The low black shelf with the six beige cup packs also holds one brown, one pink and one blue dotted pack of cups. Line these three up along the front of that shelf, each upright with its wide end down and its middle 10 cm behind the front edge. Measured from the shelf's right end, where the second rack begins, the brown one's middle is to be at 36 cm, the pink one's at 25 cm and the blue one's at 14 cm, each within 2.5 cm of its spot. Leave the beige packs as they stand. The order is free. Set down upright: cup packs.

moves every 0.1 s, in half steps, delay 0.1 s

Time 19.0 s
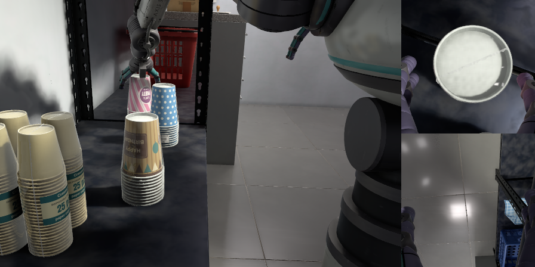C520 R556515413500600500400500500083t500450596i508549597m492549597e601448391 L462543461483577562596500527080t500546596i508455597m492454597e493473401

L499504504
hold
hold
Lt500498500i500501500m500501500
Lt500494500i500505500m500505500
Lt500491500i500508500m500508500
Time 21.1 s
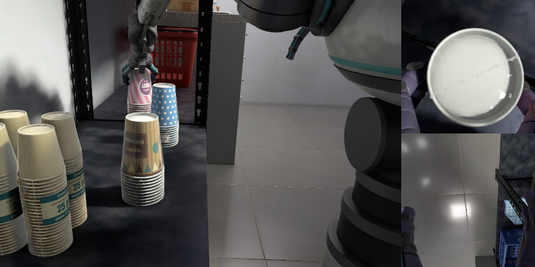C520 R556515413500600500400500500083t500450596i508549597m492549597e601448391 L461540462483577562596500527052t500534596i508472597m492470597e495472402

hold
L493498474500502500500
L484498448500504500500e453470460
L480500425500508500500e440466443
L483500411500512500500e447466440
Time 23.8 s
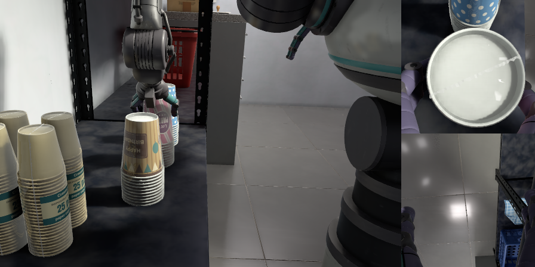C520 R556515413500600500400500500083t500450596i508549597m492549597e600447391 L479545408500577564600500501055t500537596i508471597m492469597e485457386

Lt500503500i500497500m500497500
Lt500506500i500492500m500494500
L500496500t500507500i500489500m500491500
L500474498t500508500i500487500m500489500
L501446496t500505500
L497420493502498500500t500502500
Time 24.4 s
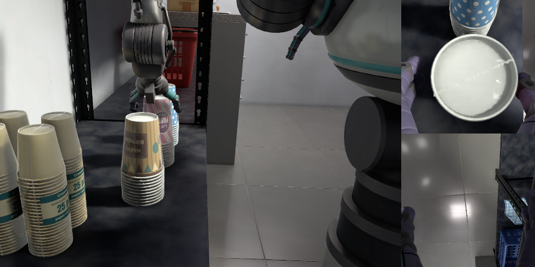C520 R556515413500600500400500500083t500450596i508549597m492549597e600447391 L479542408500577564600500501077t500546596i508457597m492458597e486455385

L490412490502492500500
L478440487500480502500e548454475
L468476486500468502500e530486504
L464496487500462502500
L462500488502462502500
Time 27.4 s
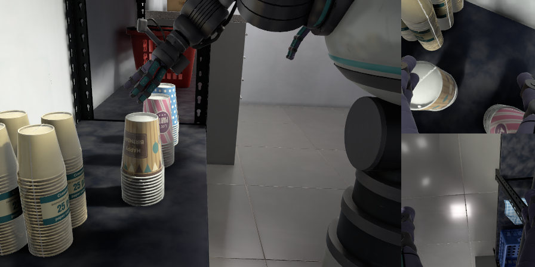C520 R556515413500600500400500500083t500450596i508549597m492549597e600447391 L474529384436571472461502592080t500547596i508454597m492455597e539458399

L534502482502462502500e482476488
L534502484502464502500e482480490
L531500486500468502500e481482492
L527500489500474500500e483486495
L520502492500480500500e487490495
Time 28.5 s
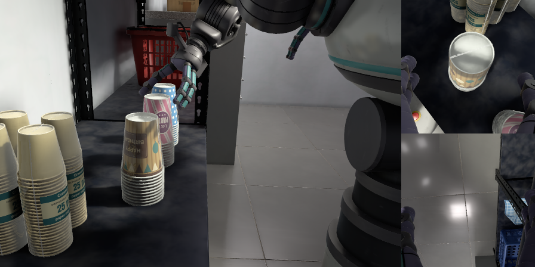C520 R556515413500600500400500500083t500450596i508549597m492549597e601448391 L485530379450571450429500571080t500547596i508454597m492455597e533451395

L476556477500502500500e473554544
L478554477e478558540
L483546480e484554531
L488534487e490542520
L493518493e496522511
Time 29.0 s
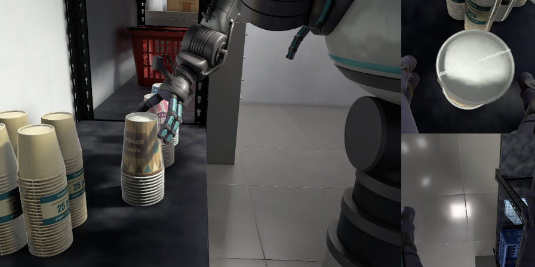C520 R556515413500600500400500500083t500450596i508549597m492549597e600447391 L480543374450571450430500571080t500547596i508454597m492455597e527464405

Le499508504
hold
hold
Lt500498500i500501500m500501500
Lt500495500i500504500m500505500
Lt500492500i500507500m500508500
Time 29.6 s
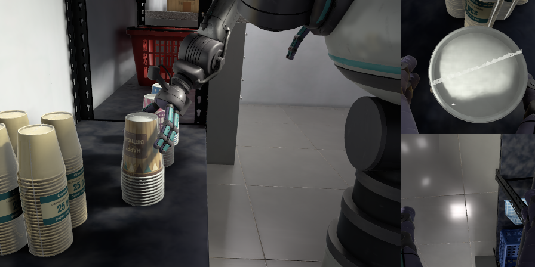C520 R556515413500600500400500500083t500450596i508549597m492549597e600447391 L479546373449571450430500571078t500545596i508455597m492456597e527468406

Lt500490500i500510500m500510500
Lt500491500i500510500m500511500
Lt500493500i500510500m500511500
Lt500494500i500510500m500505500
Lt500503500i500499500m500501500
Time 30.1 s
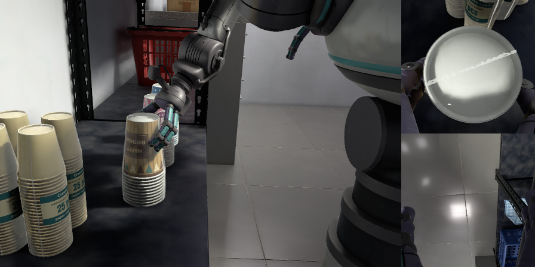C520 R556515413500600500400500500083t500450596i508549597m492549597e600447391 L479546373449571450430500571055t500535597i508469597m492468597e527467406

Lt500498501i500500499m500505500
Lt500493501i500503500m500508500
L500498500i500505500m500508500
L500492500t500488499i500510499m500513499
L500484500t500488499
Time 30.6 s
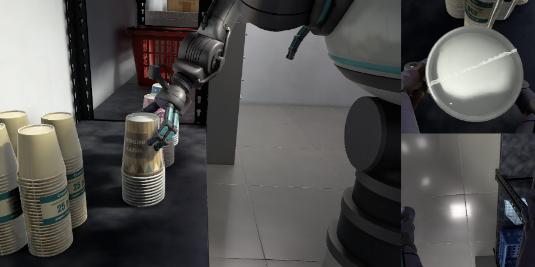C520 R556515413500600500400500500083t500450596i508549597m492549597e600447391 L479545373449571450430500571053t500535597i508471597m492469597e527467406

L500476500t500487499m500513499
L500472500t500487499
L500480498
hold
L500498500
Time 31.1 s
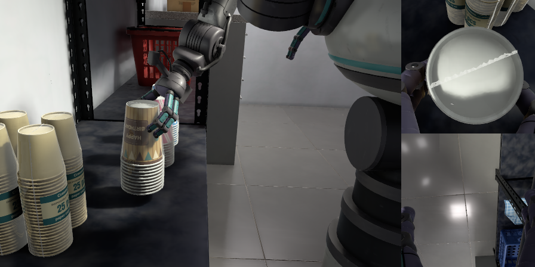C520 R556515413500600500400500500083t500450596i508549597m492549597e600447391 L479540373450571450430500571052t500534596i508472597m492470597e526461403

hold
L497500504
L478500510
L462498517
L480498527
L510498533502502500500
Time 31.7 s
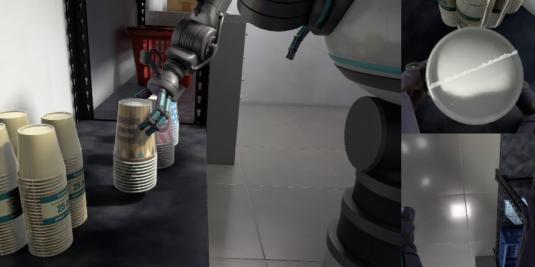C520 R556515413500600500400500500083t500450596i508549597m492549597e600447391 L475540375450571450430500571052t500534596i508472597m492470597e522461403

L529510526
L534522515
L523528507
L510524502
L502514500
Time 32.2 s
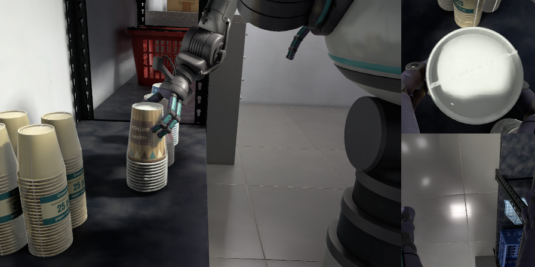C520 R556515413500600500400500500083t500450596i508549597m492549597e600447391 L480544380449571451431500572052t500534596i508472597m492470597e524462404

hold
hold
L500500500500498500500t500490500i500505500m500509499
Lt500497500i500502500m500503500
L500500500500498500500t500501500i500499500m500499500
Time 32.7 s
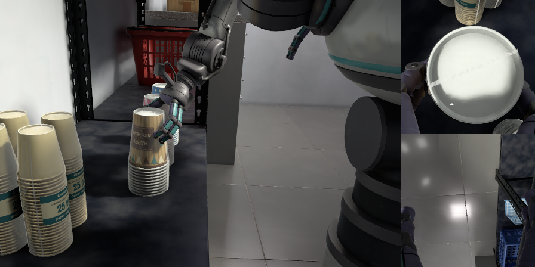C520 R556515413500600500400500500083t500450596i508549597m492549597e600447391 L480546380449571451430500571052t500534596i508472597m492470597e524464405

hold
Li500499500m500499500
Lt500501500i500499500m500499500
Lt500503500i500497500m500497500
L500496500t500506500i500492500m500494500
L502476500t500508500i500489500m500491500
L504452501t500508500i500487500m500489500
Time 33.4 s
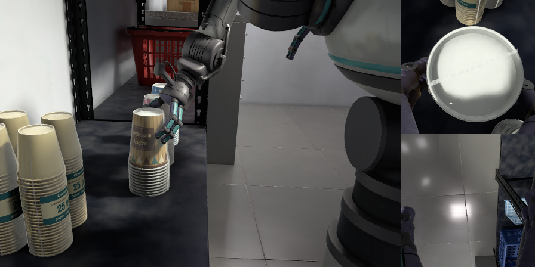C520 R556515413500600500400500500083t500450596i508549597m492549597e600447391 L480545381450571450430500571064t500540596i508465597m492464597e524464405

L509430506500502500500t500504500
L514416513
L522418521
L528430526e496442438
L529448528e497462455
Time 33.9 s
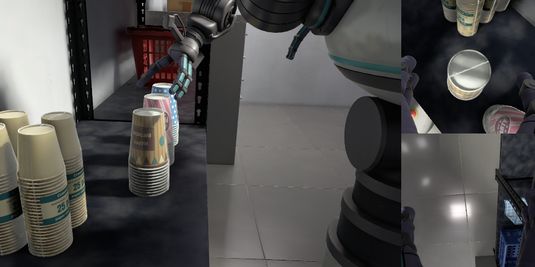C520 R556515413500600500400500500083t500450596i508549597m492549597e600447391 L484526384449571451430500572080t500546596i508454597m492454597e524446392

L526466523
L515482515
L505494505
hold
hold
L500500500500502500500
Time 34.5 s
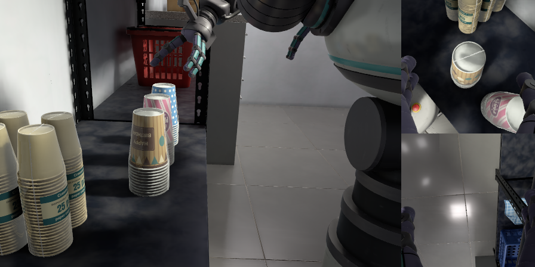C520 R556515413500600500400500500083t500450596i508549597m492549597e600447391 L489519388449571451430500572080t500546596i508454597m492454597e524441385

hold
hold
hold
hold
hold
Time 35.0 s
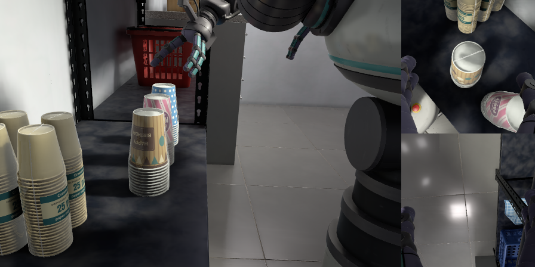C520 R556515413500600500400500500083t500450596i508549597m492549597e600447391 L489519388449571451431500572080t500546596i508454597m492454597e524441385

hold
hold
hold
hold
hold
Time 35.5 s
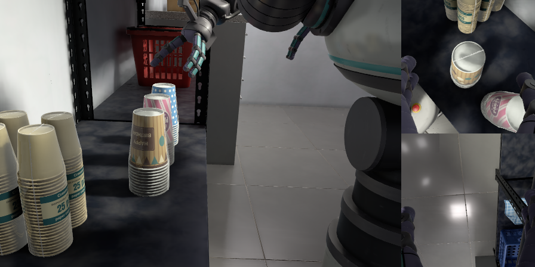C520 R556515413500600500400500500083t500450596i508549597m492549597e600447391 L489519388449571451431500572080t500546596i508454597m492454597e524441385

done
